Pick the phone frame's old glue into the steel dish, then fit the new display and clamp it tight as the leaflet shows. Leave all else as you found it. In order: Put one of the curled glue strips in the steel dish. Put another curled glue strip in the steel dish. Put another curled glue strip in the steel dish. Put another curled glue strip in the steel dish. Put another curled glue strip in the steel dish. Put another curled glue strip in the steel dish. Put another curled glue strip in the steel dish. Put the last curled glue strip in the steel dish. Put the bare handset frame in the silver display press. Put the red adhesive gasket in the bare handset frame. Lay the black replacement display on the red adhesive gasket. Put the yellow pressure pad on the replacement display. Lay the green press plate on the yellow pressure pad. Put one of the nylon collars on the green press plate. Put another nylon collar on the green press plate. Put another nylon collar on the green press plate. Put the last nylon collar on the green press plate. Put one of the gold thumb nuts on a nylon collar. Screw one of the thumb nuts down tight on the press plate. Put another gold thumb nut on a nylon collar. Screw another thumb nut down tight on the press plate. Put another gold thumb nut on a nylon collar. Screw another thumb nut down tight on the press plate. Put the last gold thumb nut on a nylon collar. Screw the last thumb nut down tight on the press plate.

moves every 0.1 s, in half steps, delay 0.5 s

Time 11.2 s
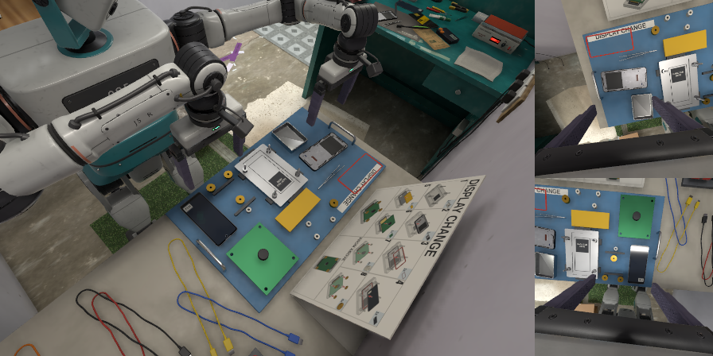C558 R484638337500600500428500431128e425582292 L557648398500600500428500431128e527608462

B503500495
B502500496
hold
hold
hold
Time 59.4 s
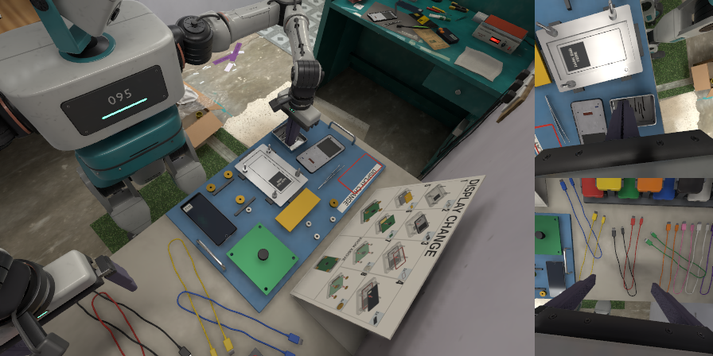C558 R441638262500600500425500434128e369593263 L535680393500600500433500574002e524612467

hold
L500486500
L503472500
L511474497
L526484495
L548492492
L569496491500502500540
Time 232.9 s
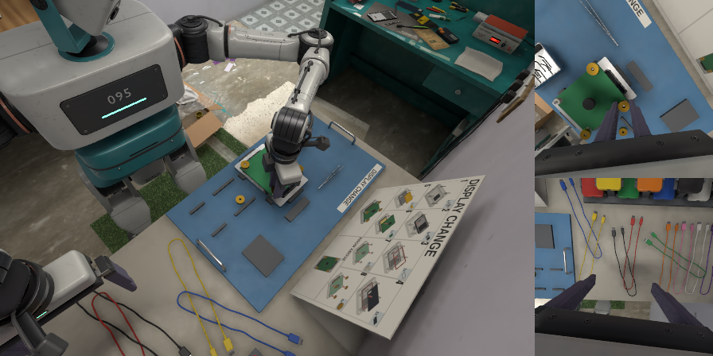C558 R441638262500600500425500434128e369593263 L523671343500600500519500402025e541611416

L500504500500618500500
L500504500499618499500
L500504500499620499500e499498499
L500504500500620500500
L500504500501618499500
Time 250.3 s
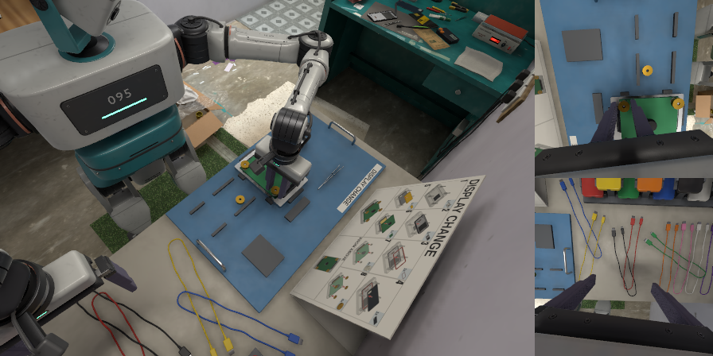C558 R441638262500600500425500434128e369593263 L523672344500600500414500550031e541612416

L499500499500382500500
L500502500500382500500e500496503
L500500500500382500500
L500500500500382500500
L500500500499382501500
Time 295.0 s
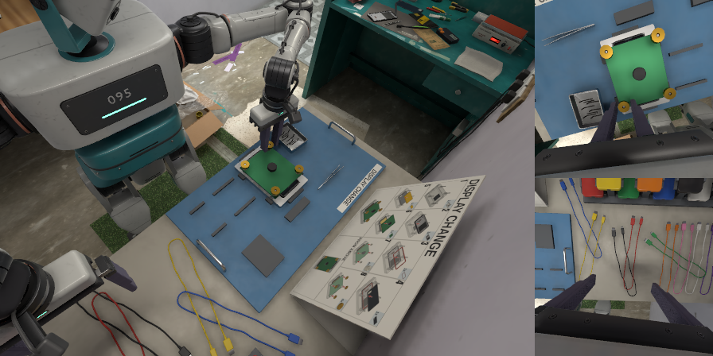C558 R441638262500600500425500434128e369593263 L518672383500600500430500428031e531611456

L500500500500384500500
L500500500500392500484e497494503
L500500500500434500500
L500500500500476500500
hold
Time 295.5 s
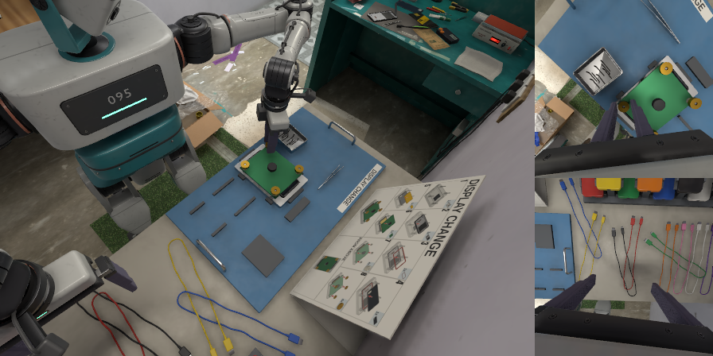C558 R441639262500600500425500434128e369593263 L518672383500600500533500406031e531612456

hold
hold
hold
L500500500499548499500
L500500500499598499500
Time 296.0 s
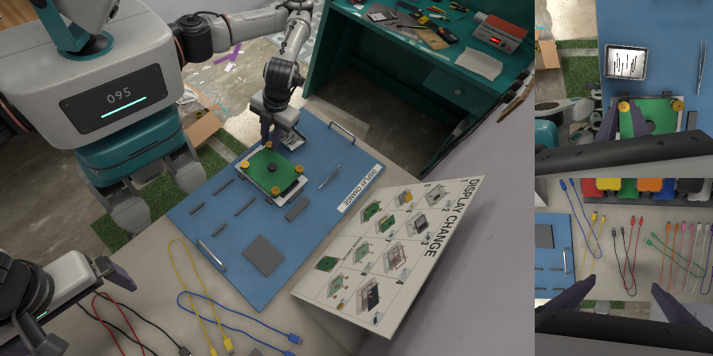C558 R441639262500600500425500434128e369592263 L518672383500600501582500443025e531611456

L500500500500614500500
L500500500500614500500
L500500500500614500500
L500500500500614500500
L500500500500614500500
L500500500500614500500
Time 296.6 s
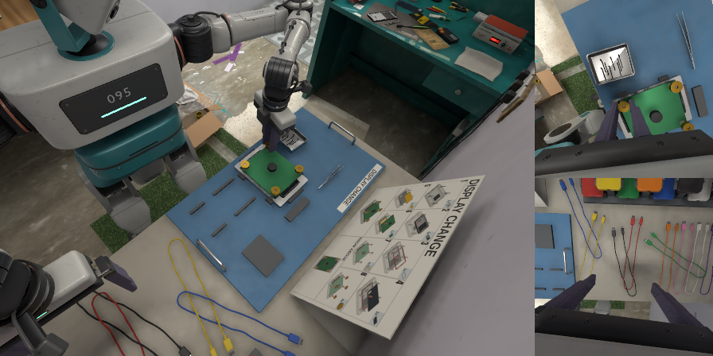C558 R441638262500600500425500434128e369592263 L518672383500600500548500412024e531611456

Re501500501 L500500500500614500500e500494500
L500500500500614500500
L500500500500614500500
L500500500500616500500
L500500500500616500500
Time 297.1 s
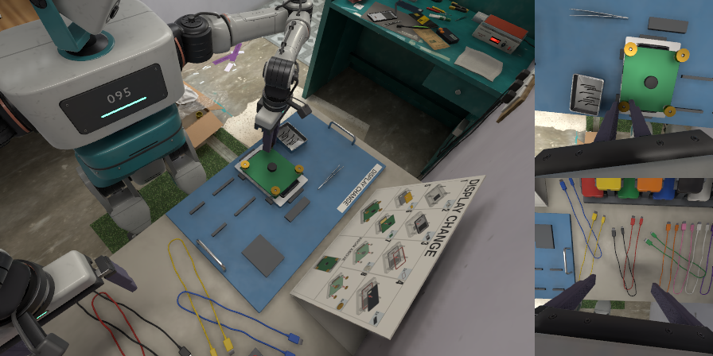C558 R441638262500600500425500434128e369592263 L518672383500600500445500417024e531612456

L500500500500614500500
L500500500500614500500
L500500500500614500500
L500500500500614500500
Re500502500 L500500500500614500500e500494500
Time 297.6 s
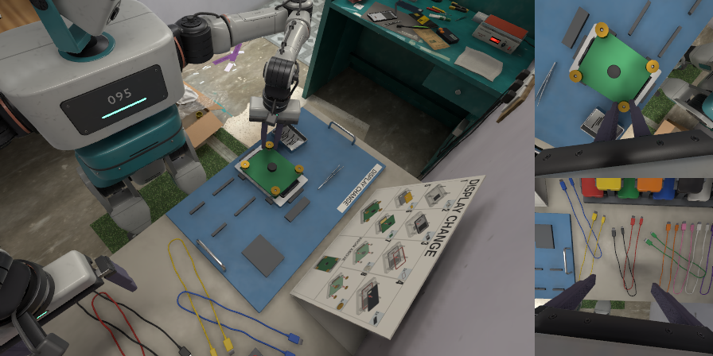C558 R441638262500600500425500434128e369592264 L518672383500600500401500510024e531611456

L500500500500616500500
L500500500500616500500
L500500500500614500500
L500500500500614500500
L500500500500616500500
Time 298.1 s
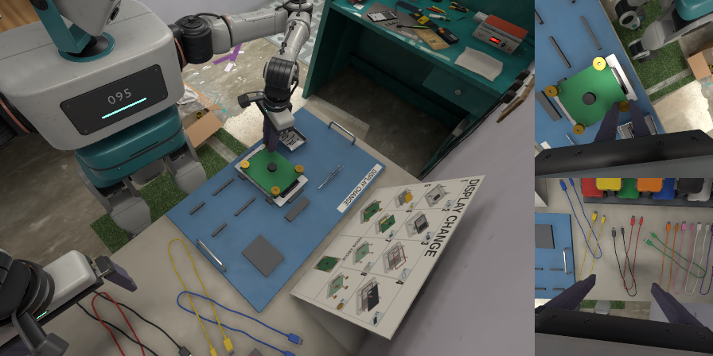C558 R441638262500600500425500434128e369592264 L518672383500600500463500593024e531612456

L500500500500616500500
L500500500500616500500
L500500500499608501507
L500500500500568500500
L500500500500526500500
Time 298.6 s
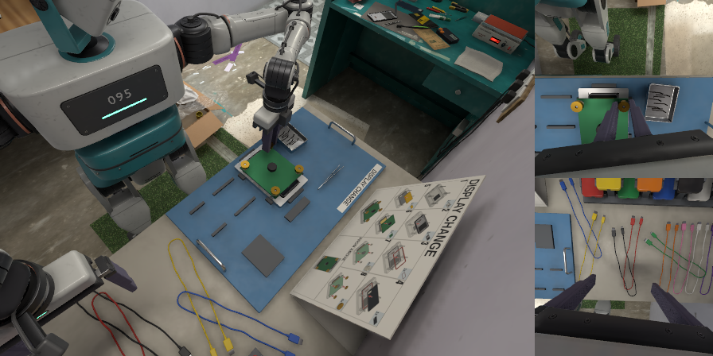C558 R441639262500600500425500434128e369593264 L518672383500600500564500577026e531612456

hold
hold
hold
hold
L500490500500500500539e499492501
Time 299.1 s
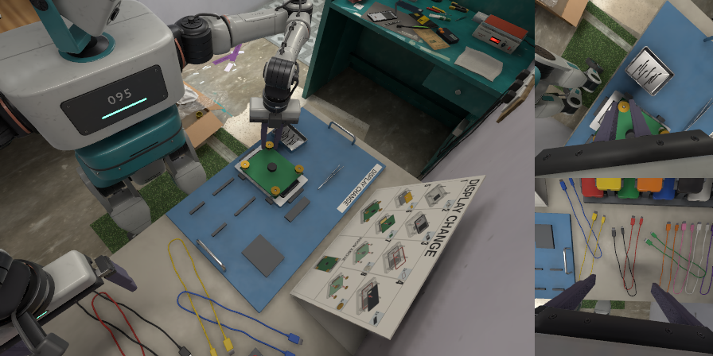C558 R441638262500600500425500434128e369593264 L518672383500600500600500503025e531612456

L500476503e497490500
L503458511500494500500e493490510
L507444527500484500500
L515436550500472500500
L519436571500462500500
L520438581500456500500
L520440578501458501500
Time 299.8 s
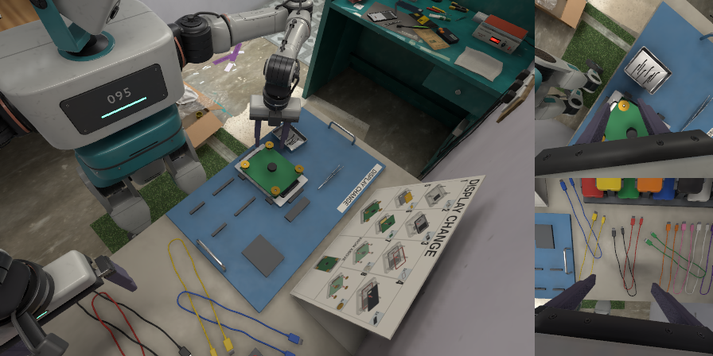C558 R441638262500600500425500434128e369592263 L518670383500600500600500502070e531611456

L516454560503468500500
Re500500500 L511470537503480500500e484496515
L505484517503490500500e493492507
hold
hold
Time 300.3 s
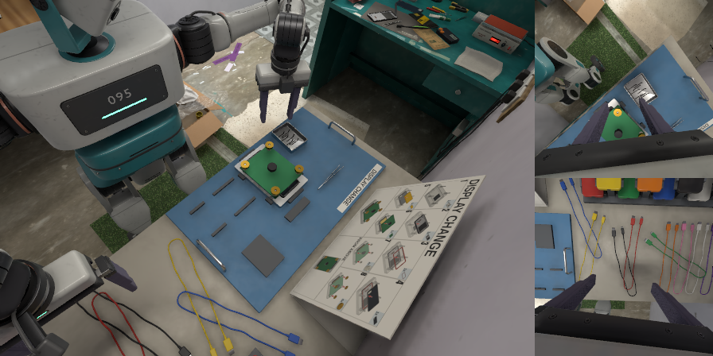C558 R441638262500600500425500434128e369593264 L522653398500600499596500530070e522611469

hold
hold
hold
hold
hold
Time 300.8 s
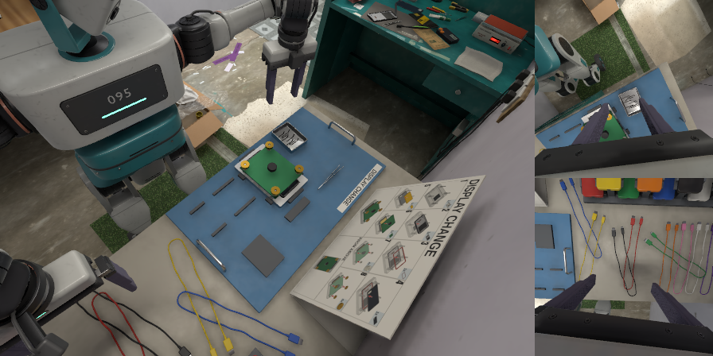C558 R441638262500600500425500434128e369592263 L524645407500600500589500546070e518612474

hold
hold
hold
hold
hold
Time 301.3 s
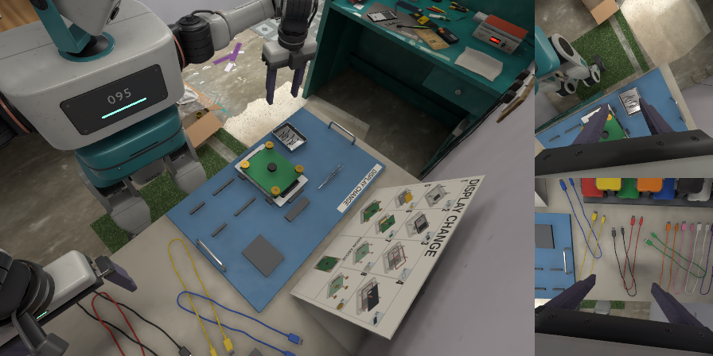C558 R441639262500600500425500434128e369593263 L524645407500600500589500546070e518611474

hold
hold
hold
hold
hold
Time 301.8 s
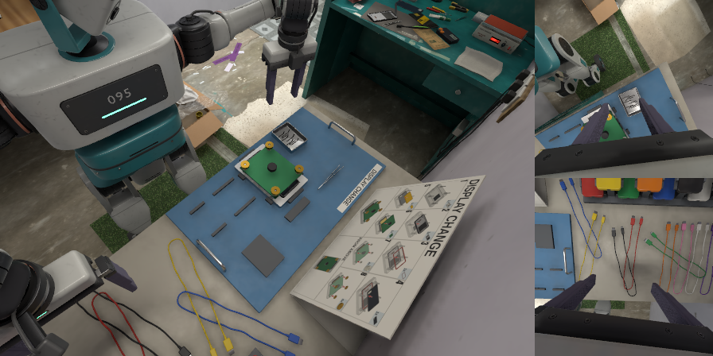C558 R441639262500600500425500434128e369593263 L524645407500600500589500546070e518611474

done
